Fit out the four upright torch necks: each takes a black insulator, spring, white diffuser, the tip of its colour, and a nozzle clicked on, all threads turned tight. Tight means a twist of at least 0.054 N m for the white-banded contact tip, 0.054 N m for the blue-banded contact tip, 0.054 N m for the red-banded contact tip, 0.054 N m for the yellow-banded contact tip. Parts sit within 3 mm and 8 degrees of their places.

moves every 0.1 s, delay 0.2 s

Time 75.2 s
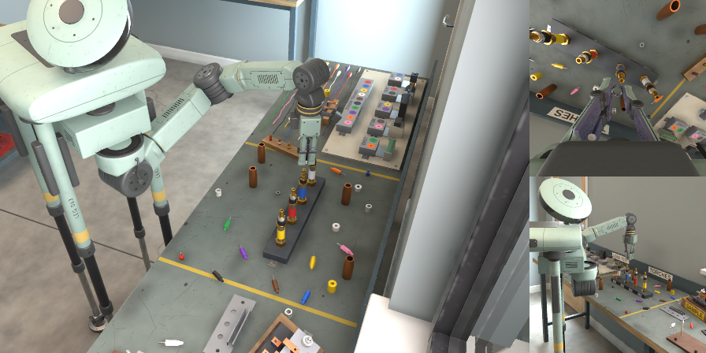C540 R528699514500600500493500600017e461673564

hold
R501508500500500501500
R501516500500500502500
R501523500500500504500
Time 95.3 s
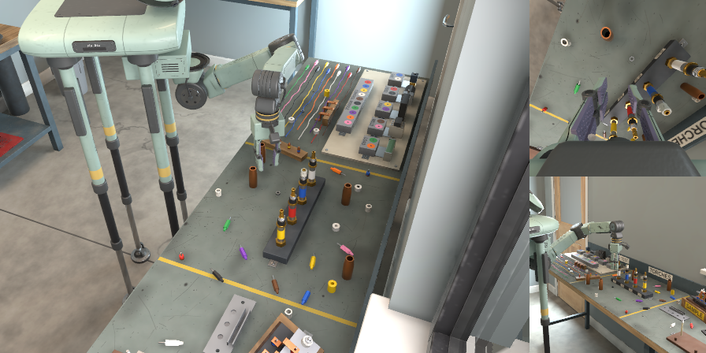C540 R495715521500600500595500532034e518670607

R457529510500489501500e502507495
R456529510500489501500e504515489
R457528510500489501500e504516486
R459529509500490501500
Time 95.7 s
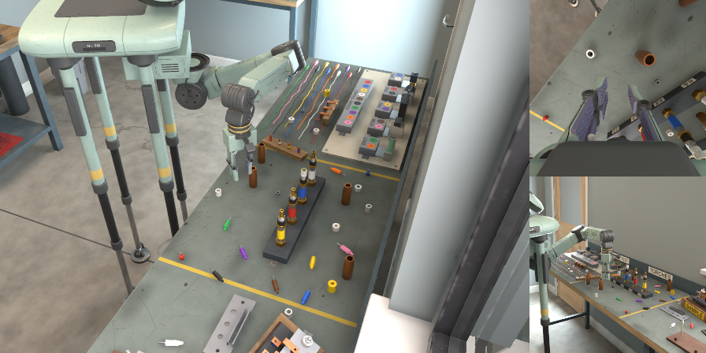C540 R476727525500600500588500547034e520675605

R469526507501492500500
R480521504500495500500
R491512502500498501500
hold
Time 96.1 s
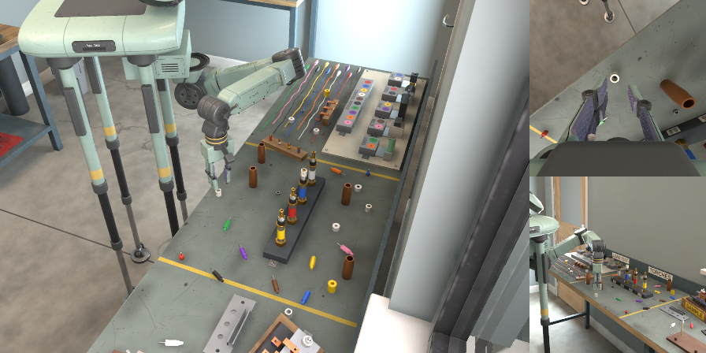C540 R465737528501600500583499556034e519677599

R500500500
hold
hold
hold
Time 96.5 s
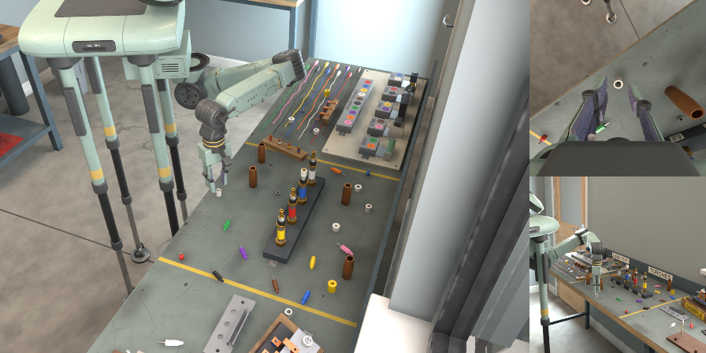C540 R464738528500600500583500556034e519677599

R500508501
R500516502
R501518501
R501515500500500500478
R500509500
